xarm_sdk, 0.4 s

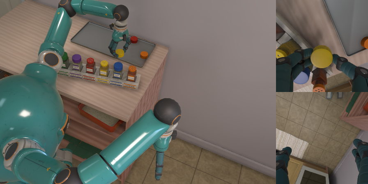R 510 -252 1150, 0 0 -100, 0 100 0, 126, tips 0 -75 146, 12 74 147, -12 74 147. L 410 407 1011, 1 1 -100, 84 54 1, 36, tips 0 27 145, 12 -26 146, -12 -25 146. Base. Camera 361 -663 1947, 10 64 -76, 99 -6 8
right.set_servo_cartesian([509.6, -251.9, 1150.3, 180.0, 0.0, 180.0])
right.set_gripper_position(850)
right.move_thumb(0.0, -74.9, 145.6)
right.move_index(11.5, 73.6, 146.7)
right.move_middle(-11.5, 73.6, 146.7)
left.set_servo_cartesian([409.7, 407.0, 1010.7, 179.5, -0.1, 122.6])
left.set_gripper_position(241)
left.move_thumb(0.0, 27.4, 144.8)
left.move_index(11.5, -25.7, 146.4)
left.move_middle(-11.5, -25.2, 146.3)
base.move(0.0, 0.0, 0.0)

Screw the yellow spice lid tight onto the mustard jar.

right.set_servo_cartesian([509.5, -252.0, 1150.1, 180.0, 0.0, 180.0])
left.set_servo_cartesian([360.3, 367.2, 1033.5, 180.0, 0.0, 171.2])
left.set_gripper_position(143)
left.move_thumb(0.0, 8.1, 138.3)
left.move_index(11.5, -10.1, 141.8)
left.move_middle(-11.5, -11.2, 141.7)
base.move(-0.1, 0.1, 0.0)
